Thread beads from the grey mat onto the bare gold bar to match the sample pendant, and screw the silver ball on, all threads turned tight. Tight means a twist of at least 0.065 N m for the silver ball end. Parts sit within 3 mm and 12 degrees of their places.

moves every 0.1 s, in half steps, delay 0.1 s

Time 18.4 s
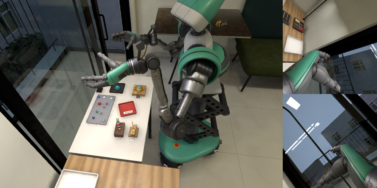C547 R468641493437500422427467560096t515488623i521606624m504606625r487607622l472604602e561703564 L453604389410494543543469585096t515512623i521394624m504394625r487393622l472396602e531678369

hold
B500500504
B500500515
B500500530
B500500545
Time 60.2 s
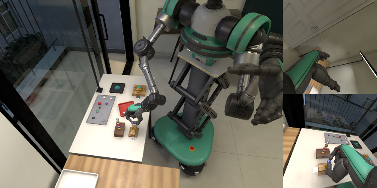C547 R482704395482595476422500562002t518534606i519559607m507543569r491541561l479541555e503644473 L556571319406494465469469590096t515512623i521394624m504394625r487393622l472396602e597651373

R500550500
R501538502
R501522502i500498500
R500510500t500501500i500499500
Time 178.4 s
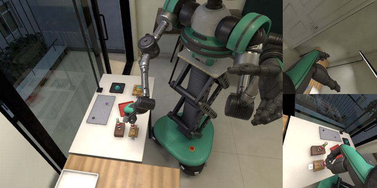C547 R481697394504600496432506573000t513540623i524552625m505558625r490542556l478542551e508630459 L556571319406494465469469590096t515512623i521394624m504394625r487393622l472396602e597651373

Rt500499500i500499500m501500500
R500496500500498500500i500501500m501501500
Rt501498500i500502500m500501500
R501498502500488500500t501498500i500503500m500501500
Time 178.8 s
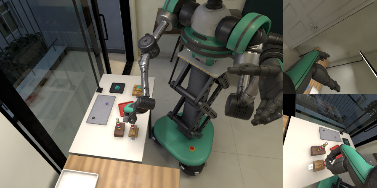C547 R481696394504600496431506572003t513538624i524552625m506560626r490542556l478542551e508630459 L556571319406494465469469590096t515512623i521394624m504394625r487393622l472396602e597651373

R501500502500470500500t501497500i500503500m500502499
R501500502500448500500t501493500i501511500m501506499r500500503l500499503
R498498501498426501500t501493501i501513501m501506499r500499504e439496554
R498498501498412501500i500513500m501505499r500497504l501498506
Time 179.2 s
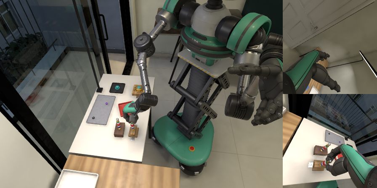C547 R481696394505600498410506542017t514532624i524562625m506566625r490542559l478541553e499631468 L556571319406494465469469590096t515512623i521394624m504394625r487393622l472396602e597651373

R501500502500408500500i499504501m500499500r500499505
R503500501500418500500i499499500r500499505l500500503
R503500501500438500500r500500504l500500502e465486543
R501500502500460500500i500498500l500500502
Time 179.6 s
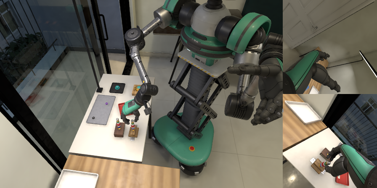C547 R482696394505600501401506485021t514529625i524566625m506565625r490540564l478540558e489628480 L556571319406494465469469590096t515512623i521394624m504394625r487393622l472396602e597651373

R500498500r500500502
Rr500500501
hold
hold
hold
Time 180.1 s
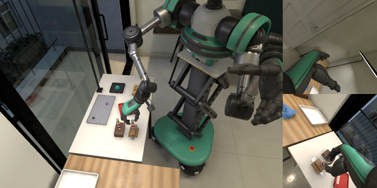C547 R482696394505600501403506477021t514529625i524565625m506565625r490540566l478539559e488628481 L556571319406494465469469590096t515512623i521394624m504394625r487393622l472396602e597651373

hold
R501502502
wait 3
R501500502500498500500
R502500504
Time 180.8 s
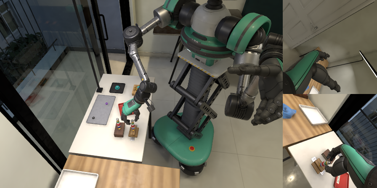C547 R482697394505600501403506477021t514529625i524565625m506565625r490540566l478539559e488628481 L556571319406494465469469590096t515512623i521394624m504394625r487393622l472396602e597651373

hold
Rt501503500i500497500m500497500
R500500500t501506500i500495500m500495500
Ri500495500m500495500
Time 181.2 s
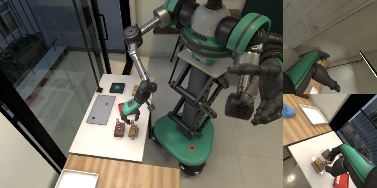C547 R482697395505600501403506477018t515531625i524563625m506564625r490540566l478539559e487628482 L556571319406494465469469590096t515512623i521394624m504394625r487393622l472396602e597651373

R500500500t500505500i500495500m500495500
R500500500498502501500t500505500i500495500m500495500
Rt500505500i500494500m500495500
Rt500501500i500499500m500499500
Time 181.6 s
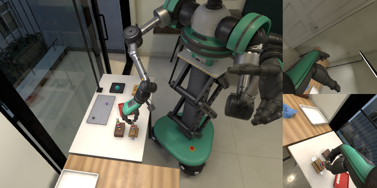C547 R482697395505600501403505477008t515535625i524558626m506558626r490540566l478539559e488628482 L556571319406494465469469590096t515512623i521394624m504394625r487393622l472396602e597651373

Rt501508497i499496498m500497498r500500499
Rt501516494i498494497m499494496r500500497l501500498
Rt502520491i498491496m499491495
R500498500500502500500t502518492i498491496r500500497l501500497
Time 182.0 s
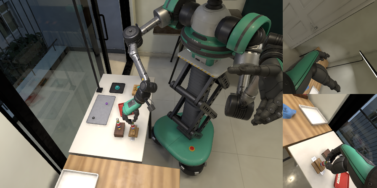C547 R482697395505600501403505477003t515538624i524557625m506556625r490540564l479539558e488628482 L556571319406494465469469590096t515512623i521394624m504394625r487393622l472396602e597651373

Rt502517493i498490496r500500497
R500498500500502500500t501515494i498489496r500500497l500500498
R501498502500514500500r500500497l500500498
R501498502500528500500
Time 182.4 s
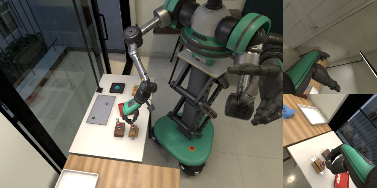C547 R482697395505600501402505480001t515540623i524556625m506556625r490540561l479540555e488628481 L556571319406494465469469590096t515512623i521394624m504394625r487393622l472396602e597651373

R500500500502542499500r500501497l500501498
R499500498502556499500
R502500499500562500500e535506454
R503498501500562500500t504516494i498492497r500501498l500501498
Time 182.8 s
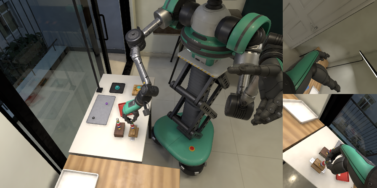C547 R482697395506600499401506515000t513540623i524555625m506556624r490541558l479540553e494630473 L556571319406494465469469590096t515512623i521394624m504394625r487393622l472396602e597651373

R500498500500562500500
R500498500500562500500
R500498500502562499500r499502499
R501500502502560499500e550486451
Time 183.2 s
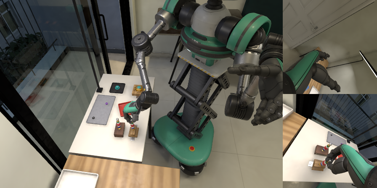C547 R482697394504600497418506557000t511542622i525554624m506556624r490541556l478541551e504631463 L556571319406494465469469590096t515512623i521394624m504394625r487393622l472396602e597651373

R501500502500550500500
R498498501500536500500
R498500501500518500500
hold
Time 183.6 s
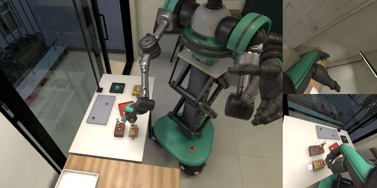C547 R482697394504600496440506580000t511543622i525553624m505557625r490543556l478541551e511629457 L556571319406494465469469590096t515512623i521394624m504394625r487393622l472396602e597651373

hold
R500500500500496500500
R500502500500492500500t506513495i497495498
R498504501500490500500t506507498i498498499m500495498r500499502l500500501
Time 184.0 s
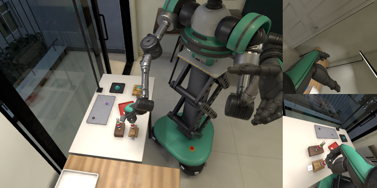C547 R482697394503600496440505580000t511543622i525553624m505557625r490543556l478541551e511629457 L556571319406494465469469590096t515512623i521394624m504394625r487393622l472396602e597651373

R498504501500488500500t505495501i500505501m501503500r500498506l501499503
R498504501500490500500t504487502i500510501m501508501r500499506l501498507
R500502500500492500500t503486502i499510501m501508501r500499507
R502500499500482500500t501489501i499508500m501506500e480496514
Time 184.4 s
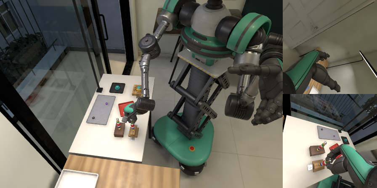C547 R482698395504600496434505575012t515535624i524560625m506562625r490541562l479540556e509630459 L556571319406494465469469590096t515512623i521394624m504394625r487393622l472396602e597651373

R500498500500468500500t500496500i499503500m500502500r500499503l500500502
R501496502500450500500
R501494502498436501500t500501500i500499500m500499500r500500501l500500501
R498496501498428501500
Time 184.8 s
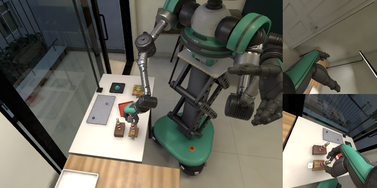C547 R482698394504600497415505553022t515528624i523565625m506566625r490540565l479539559e499630467 L556571319406494465469469590096t515512623i521394624m504394625r487393622l472396602e597651373

R498496501500428500500e451484550
R501496502500428500500
R500496500500430500500
R501500502500444500500
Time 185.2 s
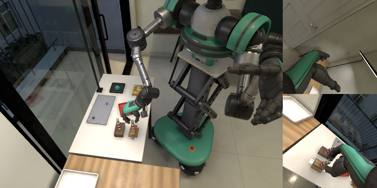C547 R482697395505600500400505502021t515529624i524565625m506565625r490540566l478539559e490627477 L556571319406494465469469590096t515512623i521394624m504394625r487393622l472396602e597651373

R500498500500460500500
R500498500500478500500
hold
hold
